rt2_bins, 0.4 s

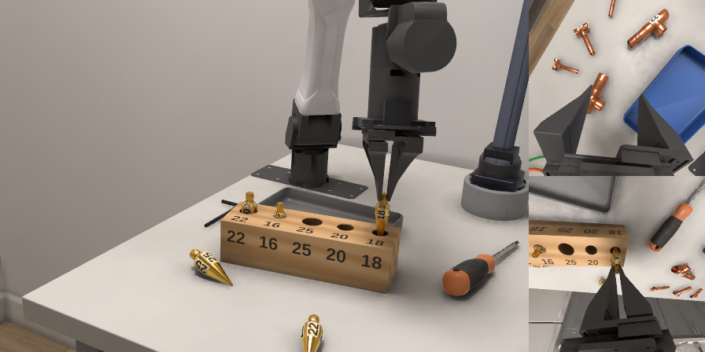R 315 -70 915, 20 11 -97, -45 89 1, 8. L 347 343 913, 39 -29 -88, -86 -45 -23, 75. Camera 1090 208 1227, -81 -47 -34, -51 86 3

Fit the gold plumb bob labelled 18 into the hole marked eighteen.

0 129 128 104 128 129 127 255 128 128 128 128 128 128 0
